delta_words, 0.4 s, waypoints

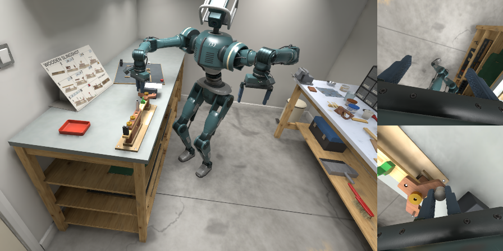R -236 568 1114, 0 100 -1, -82 0 57, 20. L 343 422 826, 1 100 0, -100 1 3, 110. Base. Camera 690, 6 58 81, 99 -10 0

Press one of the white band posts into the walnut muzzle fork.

R down 5 close 10 B500500500
